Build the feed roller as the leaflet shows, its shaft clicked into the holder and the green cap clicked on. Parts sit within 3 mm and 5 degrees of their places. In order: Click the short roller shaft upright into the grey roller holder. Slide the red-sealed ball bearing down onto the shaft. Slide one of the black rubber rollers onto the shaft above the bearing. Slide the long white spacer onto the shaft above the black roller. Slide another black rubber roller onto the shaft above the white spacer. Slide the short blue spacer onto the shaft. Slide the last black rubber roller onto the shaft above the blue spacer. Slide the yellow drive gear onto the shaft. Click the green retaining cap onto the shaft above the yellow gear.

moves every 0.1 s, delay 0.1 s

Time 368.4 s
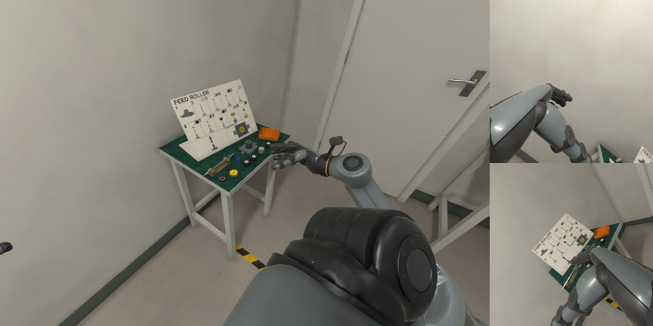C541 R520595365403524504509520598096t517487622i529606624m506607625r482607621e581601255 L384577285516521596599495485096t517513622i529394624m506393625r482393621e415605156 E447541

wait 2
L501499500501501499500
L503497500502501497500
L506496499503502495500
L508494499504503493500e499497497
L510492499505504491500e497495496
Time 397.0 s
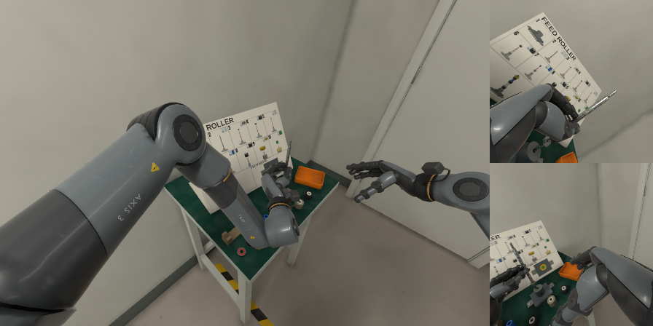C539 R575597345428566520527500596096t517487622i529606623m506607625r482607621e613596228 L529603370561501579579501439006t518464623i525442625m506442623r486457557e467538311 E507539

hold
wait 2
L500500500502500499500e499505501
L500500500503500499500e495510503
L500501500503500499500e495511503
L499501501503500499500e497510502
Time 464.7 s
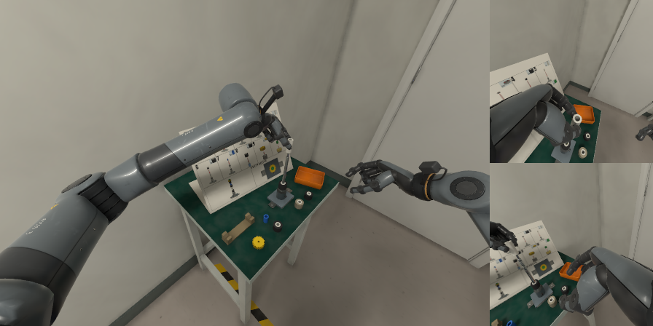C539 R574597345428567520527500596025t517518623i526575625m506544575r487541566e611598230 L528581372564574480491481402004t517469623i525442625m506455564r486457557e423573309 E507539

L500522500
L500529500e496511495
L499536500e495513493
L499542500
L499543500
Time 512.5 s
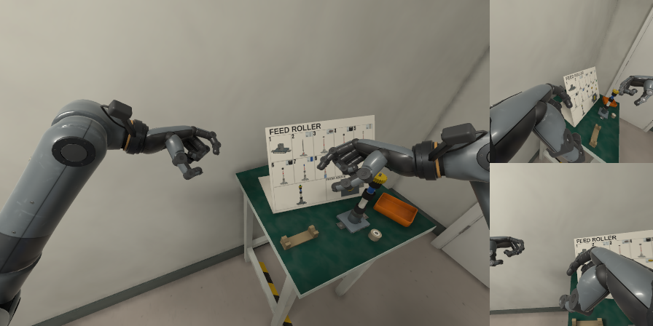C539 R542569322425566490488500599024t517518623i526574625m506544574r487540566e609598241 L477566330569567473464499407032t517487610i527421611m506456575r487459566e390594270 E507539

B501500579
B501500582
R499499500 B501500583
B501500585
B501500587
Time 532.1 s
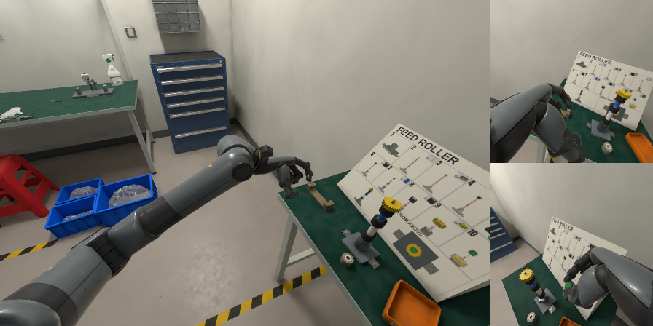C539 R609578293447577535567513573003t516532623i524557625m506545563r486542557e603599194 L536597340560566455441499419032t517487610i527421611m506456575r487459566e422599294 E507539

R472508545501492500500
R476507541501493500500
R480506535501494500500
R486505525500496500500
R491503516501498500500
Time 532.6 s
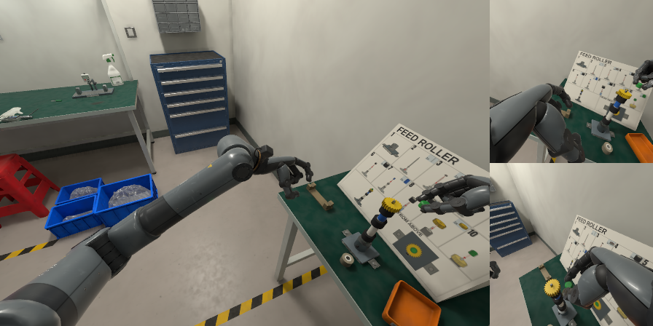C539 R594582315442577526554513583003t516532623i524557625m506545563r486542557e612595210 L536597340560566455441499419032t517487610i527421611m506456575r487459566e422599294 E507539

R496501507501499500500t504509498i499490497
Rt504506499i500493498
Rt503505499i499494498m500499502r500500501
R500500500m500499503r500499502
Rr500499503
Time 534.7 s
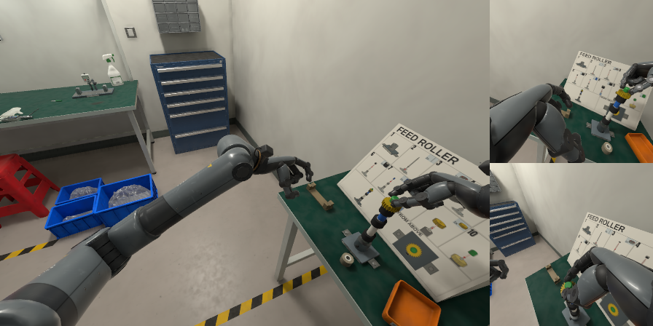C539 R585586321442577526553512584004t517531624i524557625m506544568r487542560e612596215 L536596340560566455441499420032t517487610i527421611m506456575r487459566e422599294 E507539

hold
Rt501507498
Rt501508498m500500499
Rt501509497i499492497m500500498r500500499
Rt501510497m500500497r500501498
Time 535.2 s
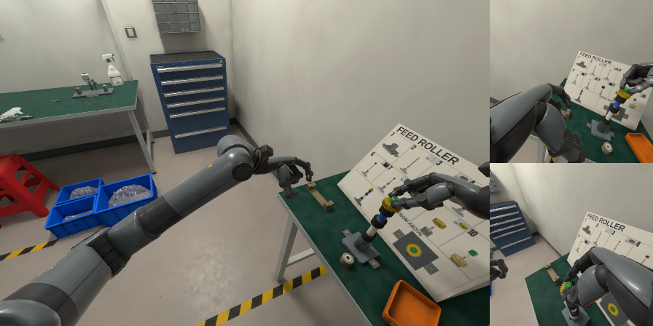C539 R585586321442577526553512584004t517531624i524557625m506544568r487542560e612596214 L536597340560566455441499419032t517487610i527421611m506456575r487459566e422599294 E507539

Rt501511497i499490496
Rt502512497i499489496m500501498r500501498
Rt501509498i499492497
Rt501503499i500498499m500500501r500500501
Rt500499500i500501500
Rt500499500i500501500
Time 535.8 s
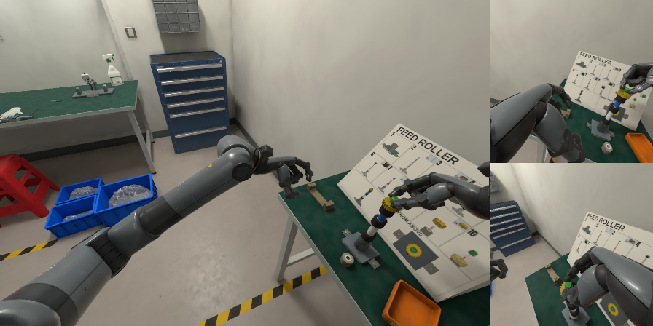C539 R585586321442577526553512584004t517531624i524557625m506545564r486543557e612596214 L536597340560566455441499419032t517487610i527421611m506456575r487459566e422599294 E507539

Rt500498500i500502500
Rt500498500i500503500
Rt500495500i501507500m500500501r500499501
Rt500492500i501510500m500499505r500498504
Rt500495500m500500506r500499505
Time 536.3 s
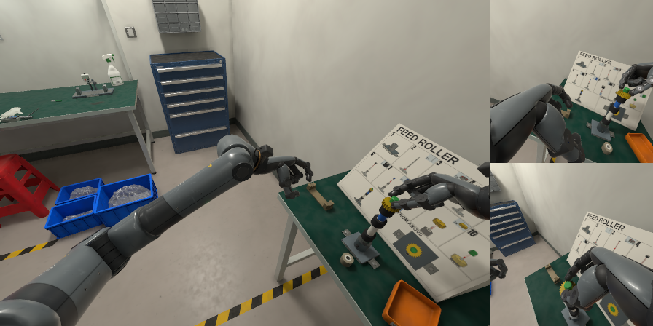C539 R586587321442577526553512584008t517528624i525560625m506545566r487543558e612596214 L536597340560566455441499420032t517487610i527421611m506456575r487459566e422599294 E507539

Rt500499500m500500506r500499505
Rm500500505r500499504
Rr500499503
R499499500r500500502
R499495500
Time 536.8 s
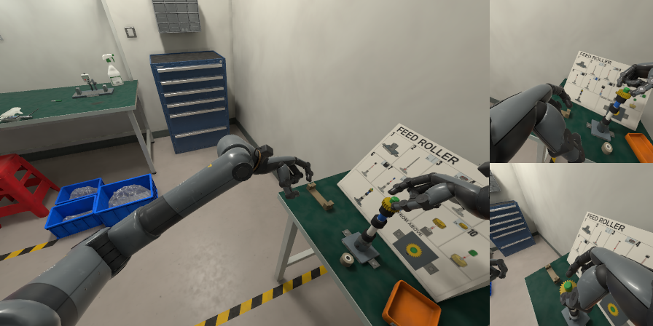C539 R585587321442577526553512584017t517523624i526569625m506544574r487540566e612596214 L536597340560566455441499420032t517487610i527421611m506456575r487459566e422599294 E507539

R500490501
R503488506
R506490511
R507494513
R506499511
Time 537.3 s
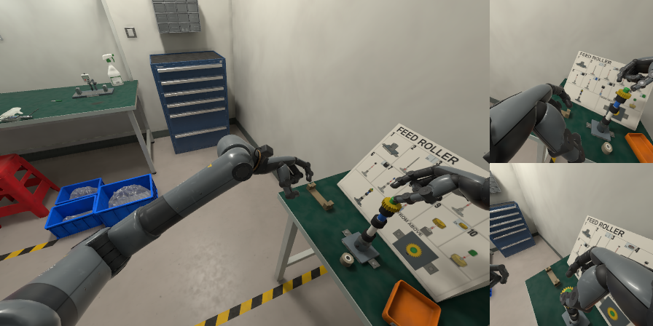C539 R587582324442577526553512584017t517523624i526569625m506544575r487540567e614593218 L536597340560566455441499419032t517487610i527421611m506456575r487459566e422599294 E507539

R503503506
R501504502
R501506500
R501507499
R500509499
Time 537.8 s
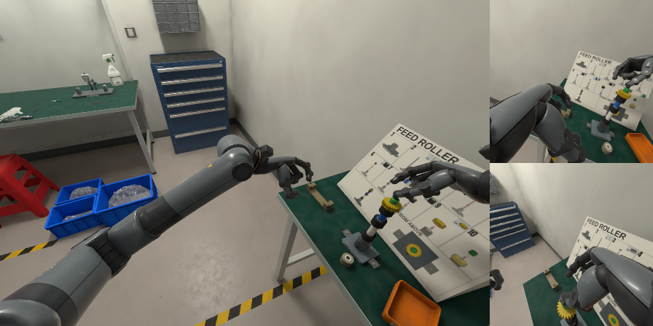C539 R588583327442577526553512584017t518523624i526569625m506544575r487540567e615593220 L536597340560566455441499419032t517487610i527421611m506456575r487459566e422599294 E507539

R500510500t497500500
R500512501t495500500e495507497
R499514502t493499500
R499514502t492499500
Rt490499500
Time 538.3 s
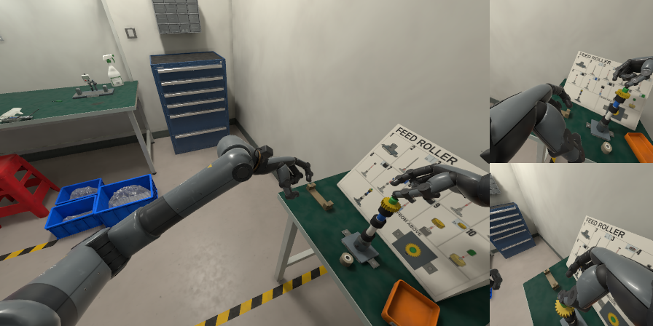C539 R589584327441576526553512584016t522524624i526569625m506544575r487540567e614595220 L536597340560566455441499420032t517487610i527421611m506456575r487459566e423599295 E507539

Rt489499500
Rt488499500
Rt487499500
Rt486499500
R499513502t485499499
R499508502t485499499
R498503501t484498499
R496499497t485498499
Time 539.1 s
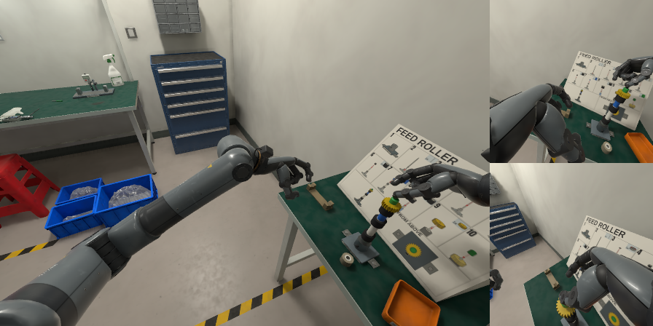C539 R589584327440576526553513584016t519524623i526569625m506544575r487540567e614594220 L536597340560566455441499420032t517487610i527421611m506456575r487459566e423599295 E507539

R494497490
R494502485
R494509485t497496500 L501499499
R496511491t508499501
R497512497t511501501
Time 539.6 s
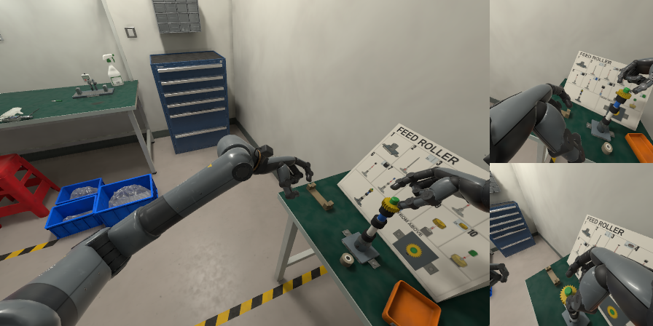C539 R586584322442577526553512584017t505523622i526569625m506544575r487540567e613595216 L536596340560566455441499420032t517487610i527421611m506456575r487459566e422599295 E507539

R499508500t509501501 L499501501
R500503500
hold
Rt501503500i500497500
Rt501506500i500495500
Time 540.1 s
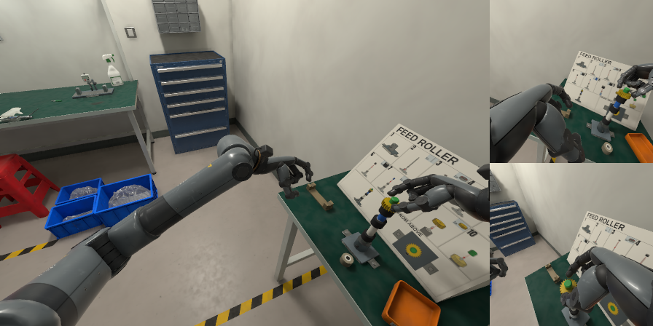C539 R585587321442577526553512584017t516523624i526569625m506544575r487540567e612596213 L536597340560566455441499420032t517487610i527421611m506456575r487459566e422599294 E507539

Ri499495500
Rt500505500i499495500
Rt500504500i500495500
Rt500504500i500494500
Rt500504500i500496500
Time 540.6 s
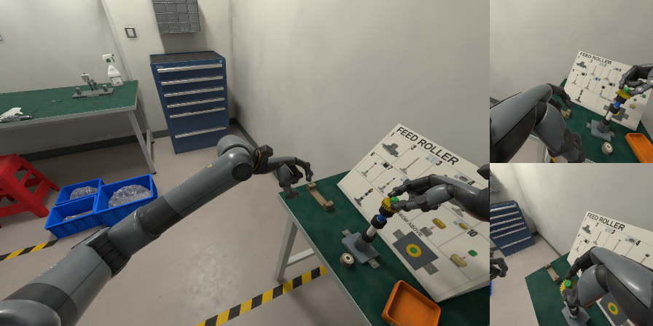C539 R585587321442577526553512584007t517530624i525562625m506544575r487540567e612596213 L536597340560566455441499419032t517487610i527421611m506456575r487459566e422599294 E507539

Rt500503499i499495498
Rt501509497i499490496m500500498r500500498
Rt502515495i499484494m500500497r500500497
Rt502517494i499483493
Rm500500497r500500497
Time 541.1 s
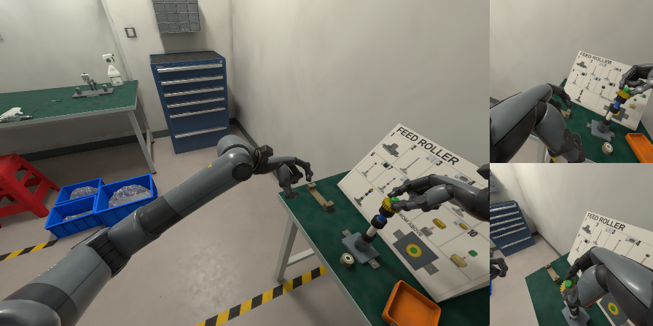C539 R585587321442577526553512584006t516531624i525562625m506544572r487540564e612596213 L536597340560566455441499419032t517487610i527421611m506456575r487459566e422599294 E507539

Ri499482493m500500497r500500497
Rt503518494i498481492m500500497
Rm500500497r500500497
Rm500500497
R501499499m500500497r500501497
R501497500
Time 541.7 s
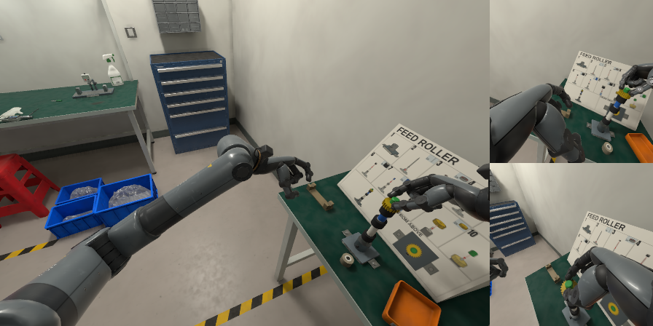C539 R585587321442577526553512584005t514531623i525561625m506544567r487540560e612596213 L536597340560566455441499420032t517487610i527421611m506456575r487459566e422599294 E507539

Rm500500497r500501498
R501497499
hold
Rm500501499r500501499
hold
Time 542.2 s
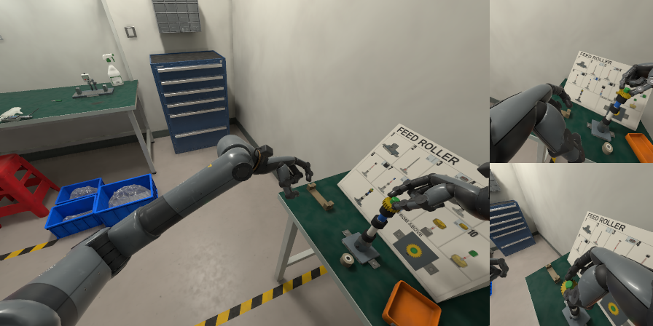C539 R585587321442577526553512584005t514531623i525561625m506545563r486542557e612596213 L536597340560566455441499420032t517487610i527421611m506456575r487459566e422599294 E507539

hold
R501499499
R501500499
Rt504512496i499488495m500500503r500499502
Rt504501499i500499498m500498507r500498506
Rt503493501i501507500m500500508r500499506
Rt503492501i501508500m500500506r500499506
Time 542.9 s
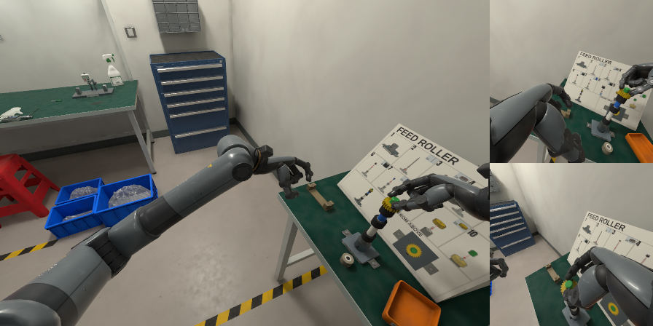C539 R585587321442577526553512584006t516530623i525562624m506544568r487541560e612596213 L536597340560566455441499420032t517487610i527421611m506456575r487459566e422599294 E507539

Rt501492501i501508501m500500506r500499505
Rt500497500i500503500
hold
R501500500
R504496499
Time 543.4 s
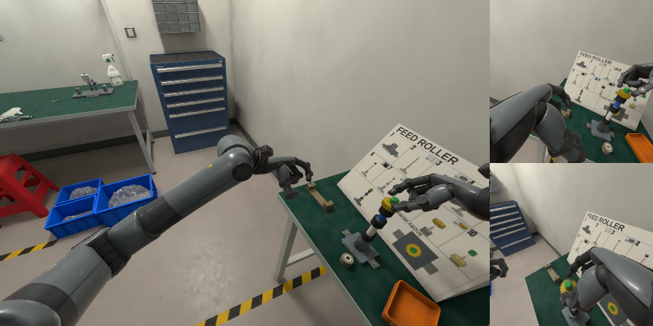C539 R585587321442577526553512584017t517523624i526570625m506543575r487540566e612596213 L536597340560566455441499419032t517487610i527421611m506456575r487459566e422599294 E507539

R508492497
R516487494e501499501
R524483492
R531482490
R535483488
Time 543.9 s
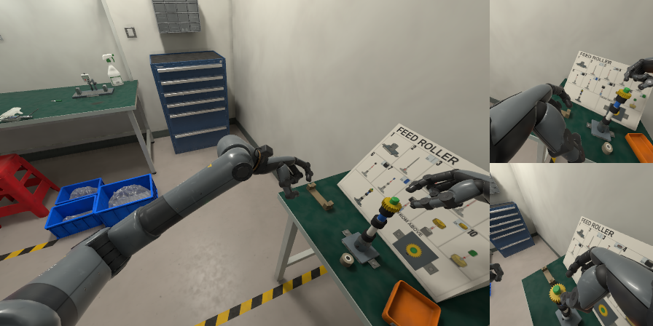C539 R594581318442577526553512584016t517524624i526569625m506543575r487540566e613595213 L536597340560566455441499420032t517487610i527421611m506456575r487459566e422599294 E507539

R535486488
R532488490
R523492493
R514495495
R506498497
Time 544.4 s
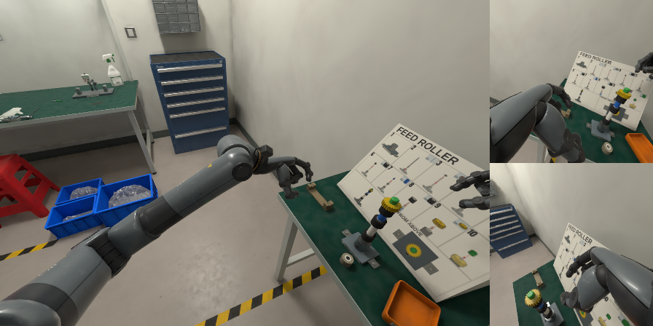C539 R609575313442577526553512584016t517524624i526569625m506543575r487540566e614591212 L536597340560566455441499419032t517487610i527421611m506456575r487459566e422599294 E507539

hold
hold
hold
hold
hold
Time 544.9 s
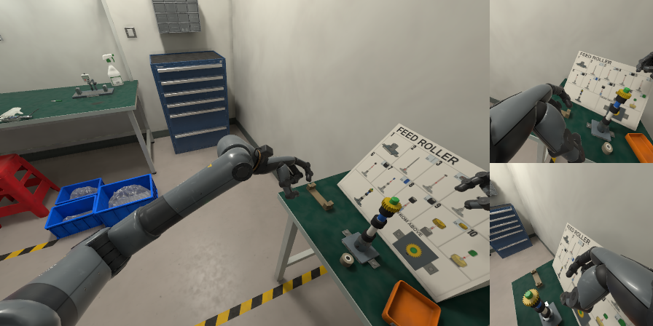C539 R611574312442577526553512584016t517524624i526569625m506543575r487540566e615591212 L536597340560566455441499420032t517487610i527421611m506456575r487459566e422599294 E507539

hold
hold
hold
hold
hold
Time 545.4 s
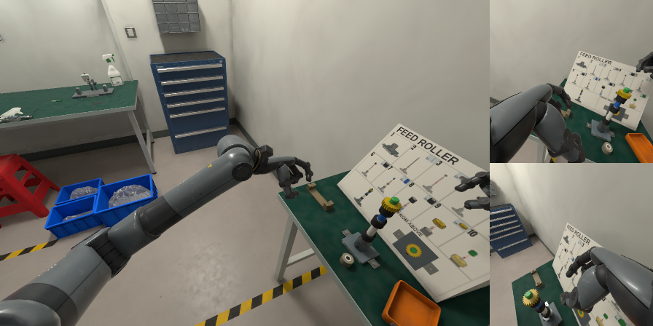C539 R611574312442577526553512584016t517524624i526569625m506543575r487540566e615591212 L536597340560566455441499420032t517487610i527421611m506456575r487459566e422599294 E507539

done
